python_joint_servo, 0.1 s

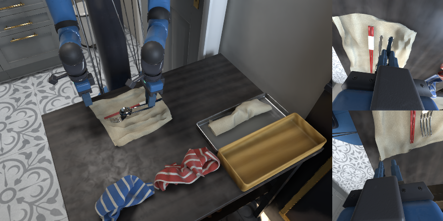R joints 7 -12 122 0 -110 -97, 350 -250 55, 0 0 -100, 100 -1 0, 21. L joints -30 18 89 5 -104 121, 482 -37 65, 0 -9 -100, 100 -1 0, 9. Torso joints 650. Base. Camera 1106 -290 790, -58 30 -76, 46 89 -1
right.servo_j([0.123, -0.208, 2.138, -0.003, -1.927, -1.689])
right.gripper.move(0.021)
left.servo_j([-0.523, 0.317, 1.547, 0.083, -1.813, 2.105])
left.gripper.move(0.009)
torso.move(0.650)
base.move(0.000, 0.000, 0.000)

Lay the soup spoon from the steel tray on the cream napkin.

left.servo_j([-0.569, 0.292, 1.556, 0.100, -1.782, 2.155])
left.gripper.move(0.006)
